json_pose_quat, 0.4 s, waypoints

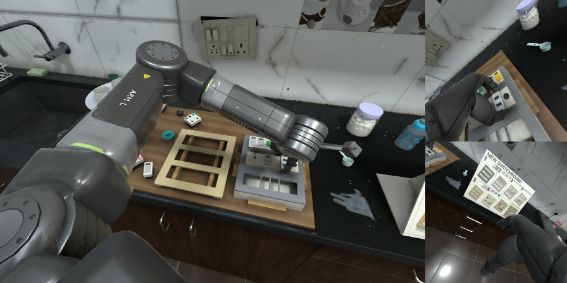R 307 -465 225, 0 0 -100, 97 24 0, 96, tips 15 -12 123, 21 106 124, 4 106 125, -13 107 122, -28 104 102. L 489 119 71, 0 1 -100, -91 -41 -1, 42, tips 15 -17 124, 24 -74 125, 5 -74 125, -10 -43 56, -22 -42 51. Base. Head 38 44. Camera 67 48 543, 54 44 -71, 61 -79 -2
{"right": {"position": [0.307, -0.465, 0.225], "rotation": [0.000, 0.616, 0.788, 0.002], "gripper": 0.096, "thumb": [0.015, -0.012, 0.123], "index": [0.021, 0.106, 0.124], "middle": [0.004, 0.106, 0.125], "ring": [-0.013, 0.107, 0.122], "little": [-0.028, 0.104, 0.102]}, "left": {"position": [0.489, 0.119, 0.071], "rotation": [0.003, -0.840, 0.542, 0.000], "gripper": 0.042, "thumb": [0.015, -0.017, 0.124], "index": [0.024, -0.074, 0.125], "middle": [0.005, -0.074, 0.125], "ring": [-0.010, -0.043, 0.056], "little": [-0.022, -0.042, 0.051]}, "base": [0.000, 0.000, 0.000], "head": [0.662, 0.775]}

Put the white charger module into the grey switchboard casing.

{"right": {"rotation": [0.000, 0.616, 0.788, 0.001]}, "left": {"position": [0.487, 0.120, 0.055], "rotation": [0.002, -0.841, 0.542, 0.003], "gripper": 0.027, "thumb": [0.018, -0.050, 0.114], "index": [0.023, -0.058, 0.121], "middle": [0.005, -0.058, 0.120]}, "head": [0.661, 0.775]}
